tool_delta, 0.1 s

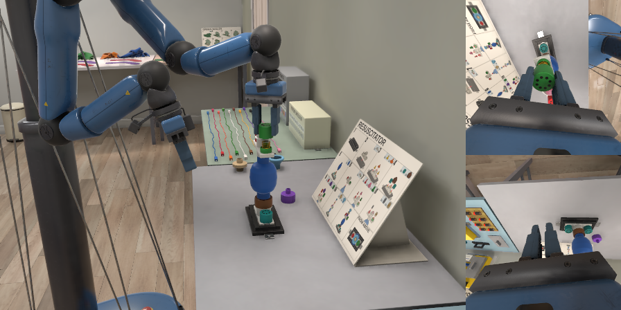R -117 392 1064, 32 94 -11, -18 17 97, 12. L 76 337 1162, 0 100 0, -93 0 36, 36. Base. Camera 623, -1 33 94, 100 3 0

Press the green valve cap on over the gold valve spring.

R500500500 L500500502500500500464 B500500500
